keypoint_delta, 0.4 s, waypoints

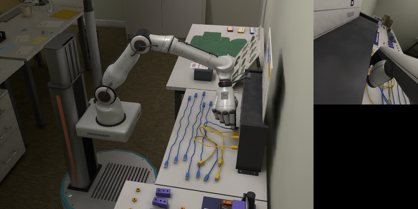R 336 1049 1383, 23 97 -7, -31 0 -95, 2, tips 18 50 175, 23 82 177, 10 64 89, -14 61 79, -31 60 72. Base. Camera 1144, -2 55 83, 100 3 0

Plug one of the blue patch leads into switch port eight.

R461513508548481489553481497t504503500i499499500m499497515r500497513l501496511 B500500500
